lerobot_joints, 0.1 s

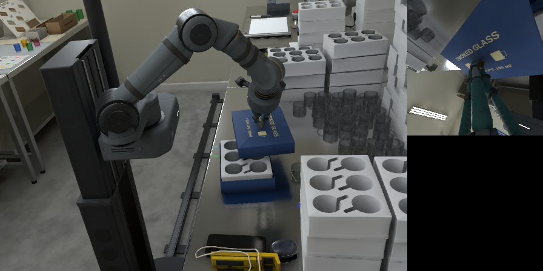R joints 92 -110 46 92 40 56 -42, 430 153 154, -6 62 -78, 6 -78 -62, 16. Torso joints 802. Base. Camera 376 -1042 796, -11 86 -50, 99 6 -11
{"j1.pos": 92.5, "j2.pos": -110.3, "j3.pos": 45.8, "j4.pos": 92.0, "j5.pos": 40.0, "j6.pos": 55.7, "j7.pos": -42.1, "grip.pos": 13, "t1.pos": 802.3, "forward.pos": 0.0, "left.pos": 0.0, "turn_left.pos": 0.0}

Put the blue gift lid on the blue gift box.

{"j1.pos": 93.2, "j2.pos": -110.5, "j3.pos": 45.1, "j4.pos": 93.2, "j5.pos": 39.5, "j6.pos": 55.9, "j7.pos": -42.4, "grip.pos": 0, "t1.pos": 802.3, "forward.pos": 0.0, "left.pos": 0.0, "turn_left.pos": 0.0}
